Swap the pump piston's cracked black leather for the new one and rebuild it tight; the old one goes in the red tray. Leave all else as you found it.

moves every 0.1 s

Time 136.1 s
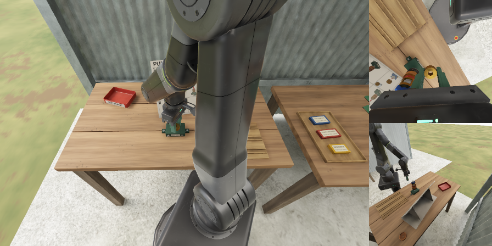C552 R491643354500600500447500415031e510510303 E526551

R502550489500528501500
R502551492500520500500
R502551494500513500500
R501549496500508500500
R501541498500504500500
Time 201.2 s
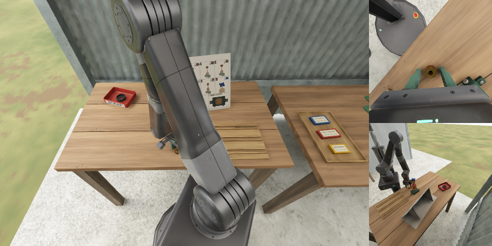C552 R492681349500600500422500563050e483531334 E526551

hold
R501499500501500500460
R501499500501500500460
R500499499500500500460
hold
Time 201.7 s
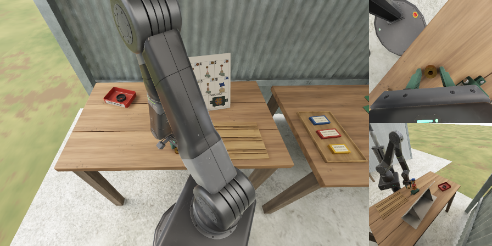C552 R492681349500600500422500563035e483531334 E526551

R501500499500500500464
hold
hold
hold
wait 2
R501494500
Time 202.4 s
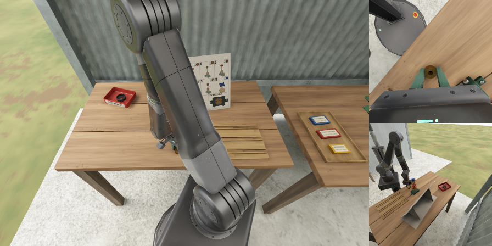C552 R492681349500600500422500563030e483531334 E526551

R501485500
R500472500
R500460500500499500500
R500452501500497500500
R500448503500496500500
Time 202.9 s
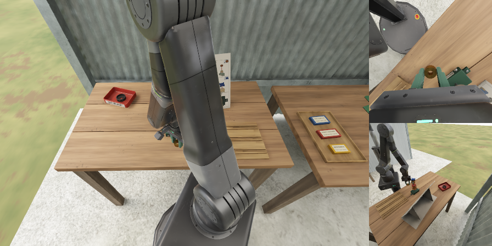C552 R492662350500600500421500561030e495518319 E526551

R500447506500494500500
R500447509500492500500
R499450512500488500500
R499453515500484500500
R498461518499482500500
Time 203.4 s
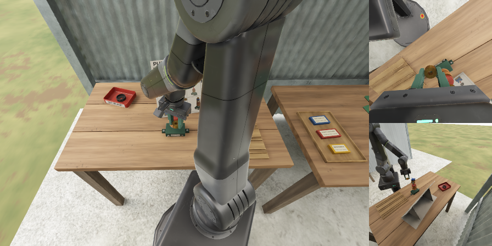C552 R491635356500600501409499542030e513508298 E526551

R498470519499482500500
R498478519500482500500
R499483518501482500500
R499488518500482500500
R498492519500481500500
